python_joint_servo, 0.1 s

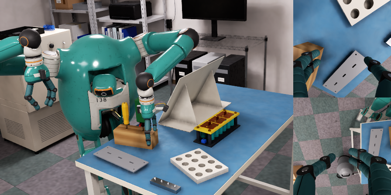R joints 92 88 -52 107 -70 108 113, 400 -333 333, 0 0 -100, -39 92 0, 28, tips 0 -23 146, 12 22 147, -12 22 147. L joints 109 42 -98 97 -76 70 41, 442 57 116, -4 3 -100, 84 -54 -5, 98, tips 0 58 146, 12 -57 147, -12 -57 147. Torso joints 472. Base. Camera 1691 -478 793, -86 37 -35, 42 90 -8
right.servo_j([1.605, 1.537, -0.905, 1.869, -1.221, 1.883, 1.972])
right.gripper.move(0.028)
right.move_thumb(0.000, -0.023, 0.146)
right.move_index(0.012, 0.022, 0.147)
right.move_middle(-0.012, 0.022, 0.147)
left.servo_j([1.908, 0.728, -1.719, 1.700, -1.332, 1.230, 0.711])
left.gripper.move(0.098)
left.move_thumb(0.000, 0.058, 0.146)
left.move_index(0.012, -0.057, 0.147)
left.move_middle(-0.012, -0.057, 0.147)
torso.move(0.472)
base.move(0.000, 0.000, 0.000)

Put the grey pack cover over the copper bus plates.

left.servo_j([1.911, 0.662, -1.692, 1.714, -1.353, 1.223, 0.635])
